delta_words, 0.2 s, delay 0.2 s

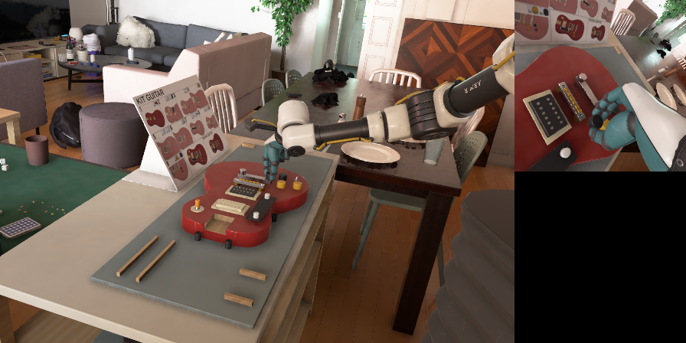R 82 496 1143, 0 100 0, -18 0 98, 18, tips 15 28 124, 24 61 126, 6 61 125, -10 42 58, -21 41 53. Base. Camera 604, 3 40 92, 100 -9 0

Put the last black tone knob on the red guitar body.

R right 3 down 2 away 4 tipaway 0 close 15t501505500i499495499m501500499r500500501l500500501 B479456447
